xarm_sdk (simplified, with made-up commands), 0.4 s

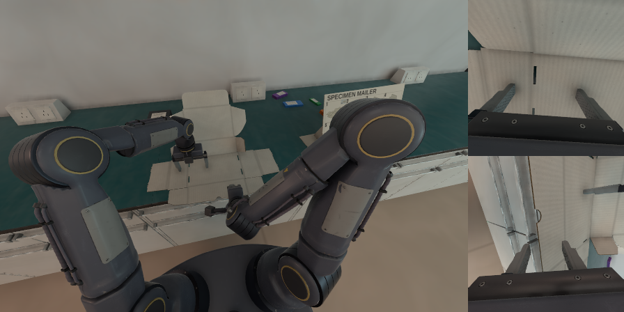R 336 -70 16, 70 -2 -71, 71 -1 70, 56. L 508 79 15, 0 0 -100, -3 -100 0, 110. Base. Camera 48 -15 574, 65 -13 -75, -20 -98 0
right.set_servo_cartesian([335.9, -69.9, 15.6, 135.3, 0.1, 88.7])
right.set_gripper_position(435)
left.set_servo_cartesian([507.6, 79.0, 14.8, 180.0, -0.2, -1.8])
left.set_gripper_position(847)
base.move(0.0, 0.0, 0.0)

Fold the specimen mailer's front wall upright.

right.set_servo_cartesian([366.8, -70.8, 31.9, 135.1, 0.0, 88.7])
left.set_servo_cartesian([507.3, 79.4, 5.3, 180.0, 0.0, -1.9])
